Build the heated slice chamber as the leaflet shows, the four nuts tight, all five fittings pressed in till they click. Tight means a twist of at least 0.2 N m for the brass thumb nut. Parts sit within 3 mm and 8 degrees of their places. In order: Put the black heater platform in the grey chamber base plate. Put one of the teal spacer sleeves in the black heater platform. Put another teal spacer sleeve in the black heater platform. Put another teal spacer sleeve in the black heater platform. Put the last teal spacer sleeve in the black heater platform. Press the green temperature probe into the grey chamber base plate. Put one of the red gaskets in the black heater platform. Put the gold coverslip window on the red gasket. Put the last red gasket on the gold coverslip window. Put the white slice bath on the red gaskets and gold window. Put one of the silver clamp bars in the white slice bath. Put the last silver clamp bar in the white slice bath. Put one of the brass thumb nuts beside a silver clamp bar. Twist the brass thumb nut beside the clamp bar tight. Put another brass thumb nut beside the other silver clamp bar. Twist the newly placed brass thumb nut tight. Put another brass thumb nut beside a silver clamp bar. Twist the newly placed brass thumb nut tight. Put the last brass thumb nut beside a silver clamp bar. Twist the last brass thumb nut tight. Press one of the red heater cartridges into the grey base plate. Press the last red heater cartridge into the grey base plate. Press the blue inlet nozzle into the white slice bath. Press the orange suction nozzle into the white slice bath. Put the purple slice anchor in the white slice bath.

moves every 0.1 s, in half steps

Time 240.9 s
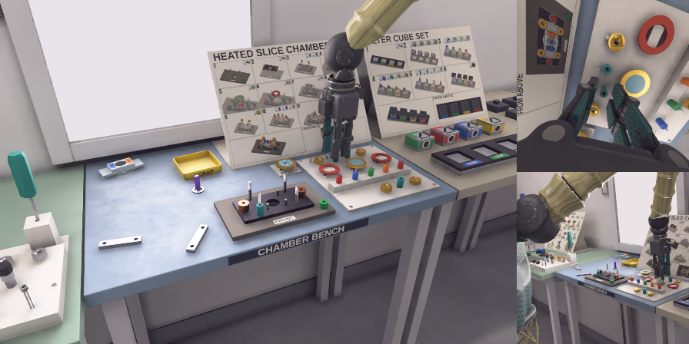C529 R544604463500600501537501407026e621455444

R501508498e498506503
R501502498
hold
R498498499500500500474
hold
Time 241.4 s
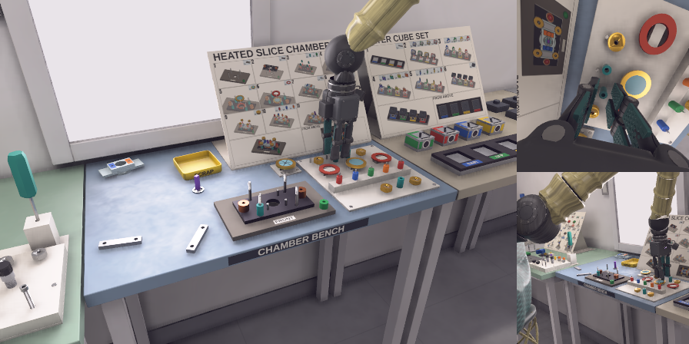C529 R545605463500600501537501407024e621455444

hold
hold
hold
hold
R500478497
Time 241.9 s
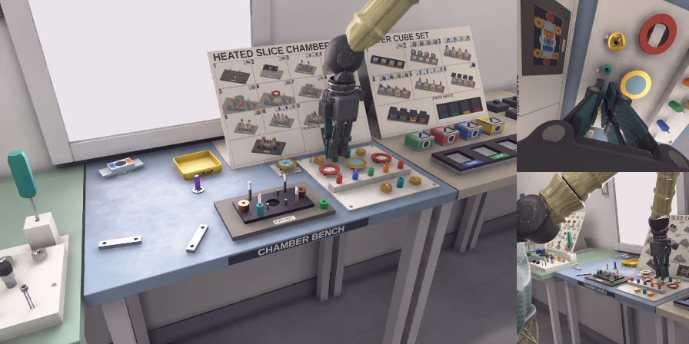C529 R545604463500600501537501407007e621455444

R495458493
R476452476
R455458460e476474486
R438468446e456476488
R430476437e441478487
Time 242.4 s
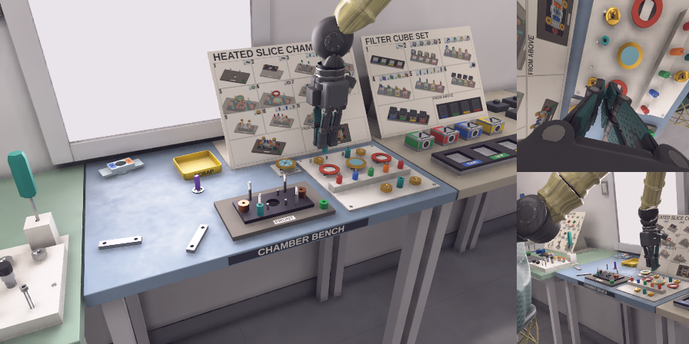C529 R536594455500600501537501407007e617448440

R426478432e433476485
R425478431e431478484
R424478432e432480482
R426480432e432482480
R426480432e433482478
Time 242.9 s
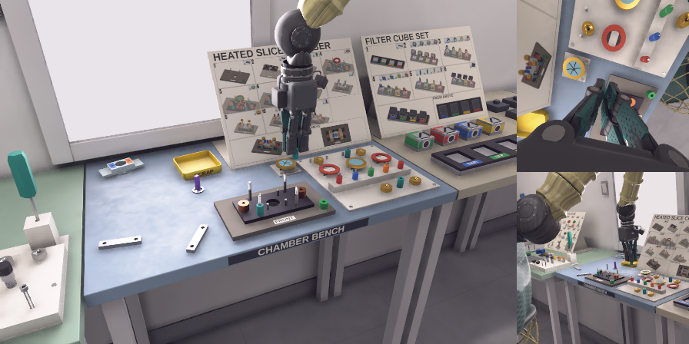C529 R514588435500600501537501407007e597442435

R425478431e433484475
R425478431e434486474
R427480435e436488475
R433488440e437492476
R441496449e442498480
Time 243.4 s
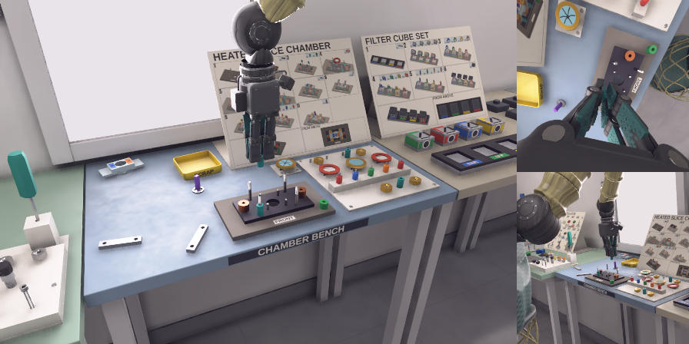C529 R497584419500600501537501407007e578438427

R460512463
R478524480
R493524492
R498516499
R501508498
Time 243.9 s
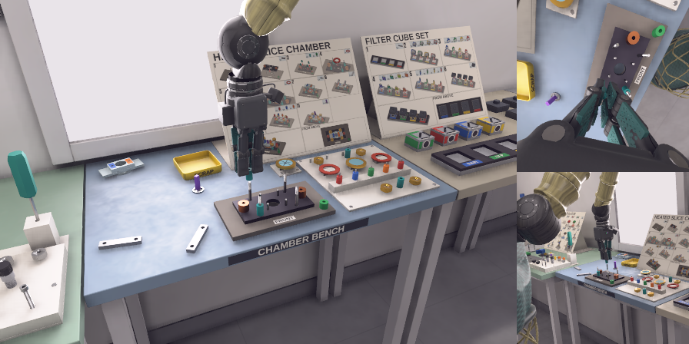C529 R491589414500600500537500407007e569439425

hold
hold
hold
R500502500
R500506500
R501510498
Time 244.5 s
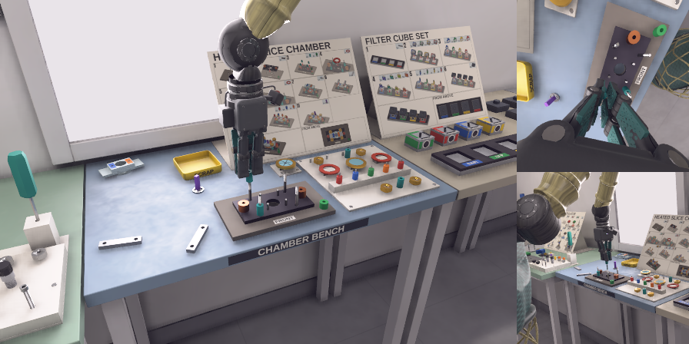C529 R491590414500600500537500407007e568440425

R501512498
R500512500
R500510500
hold
hold
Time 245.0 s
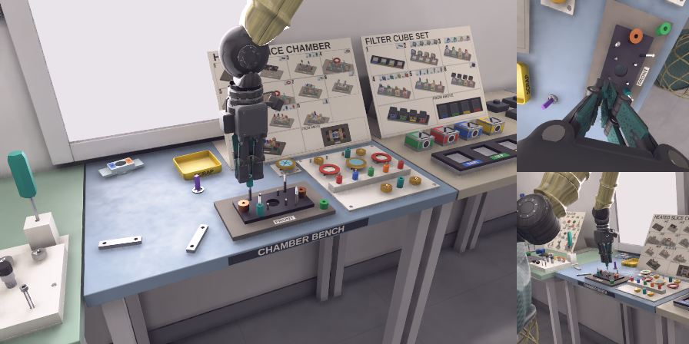C529 R491593414500600500537500407007e566441425

hold
R500520500
R500538500
R500540500e478522508
R500532500e484520508
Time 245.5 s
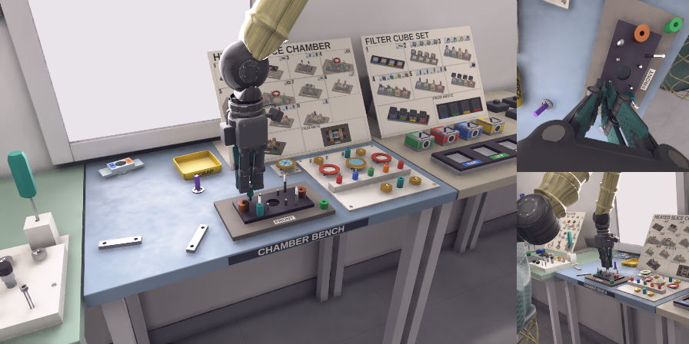C529 R491599414500600500537500407007e562444426

R500518500e489512504
R500510500499500502512e493504499
Re496500499
hold
hold
hold
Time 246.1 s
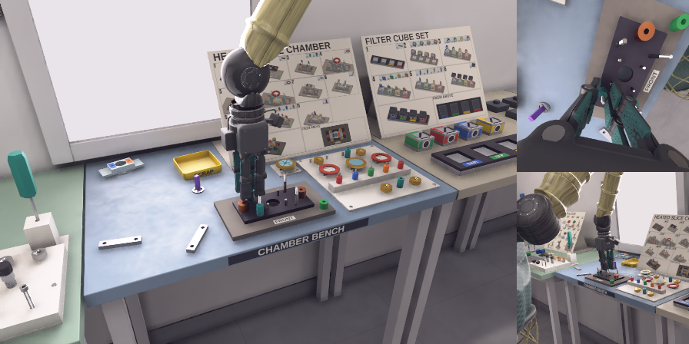C529 R491601414500600500537500407019e561445426

hold
R500474497
R501450498e537476498
R512430501e557468499
R528430504500500500507e570466499
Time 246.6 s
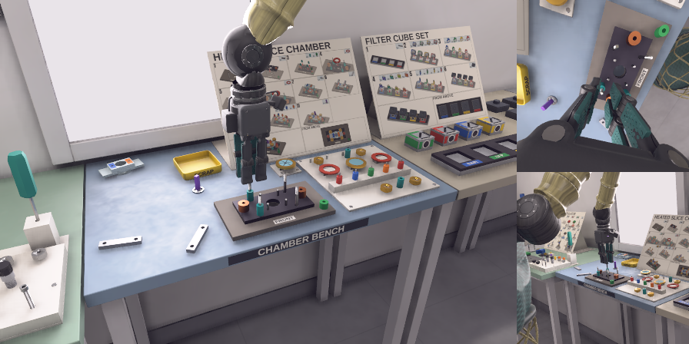C529 R493590414499600500537500407019e568441426

R554454509e574470503
R581482513e573480507
R594500516e572486508
R594506516e571488507
R594508516e569490506
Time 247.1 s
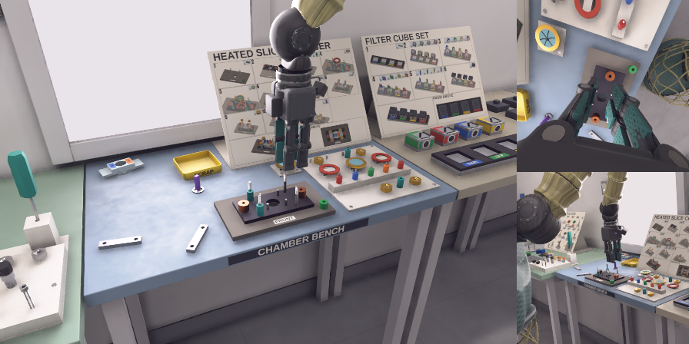C529 R515587418499600500537500407026e588435427

R594508516e570492504
R594506516e570492502
R593506517e570492499
R593506517e569492496
R593508517e569494493
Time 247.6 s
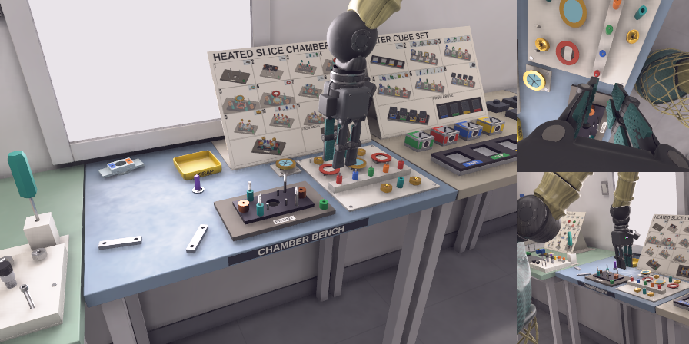C529 R540589423499600499537500407026e609433428

R594508516e569494490
R594508516e562488483
R594506516e524466463
R593508517e483450451
R583510517e459454455
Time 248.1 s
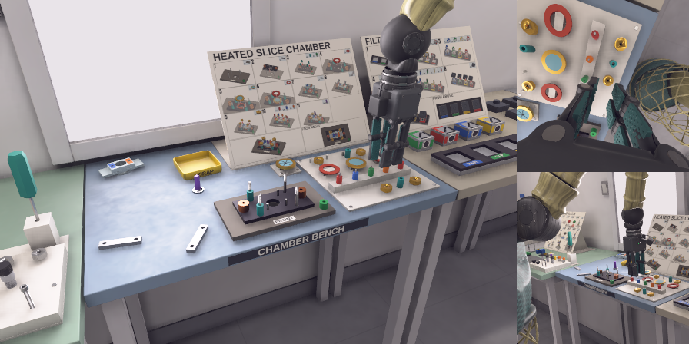C529 R565591428499600499537500407026e620427421

R573518514e449468468
R553526511e433486485
R528530507e430500501
R508524503e444506507
R502516501501500498500e463506504
